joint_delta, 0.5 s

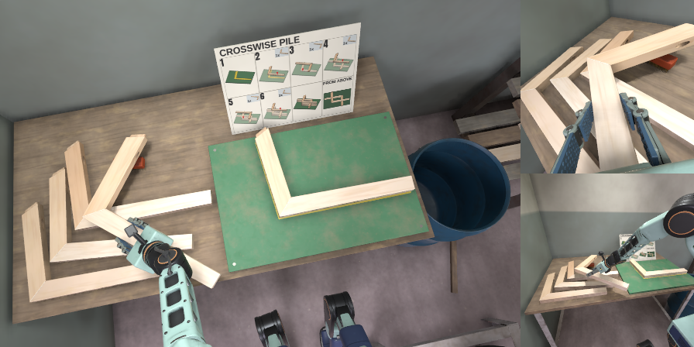R joints -62 41 -31 106 -55 -24 -119, 555 448 91, 52 54 -66, 73 -69 1, 50. Torso joints 230. Base. Camera 343 104 1061, 28 -6 -96, -26 -97 -2

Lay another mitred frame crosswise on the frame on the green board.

R373494368590743576459490 B500500500
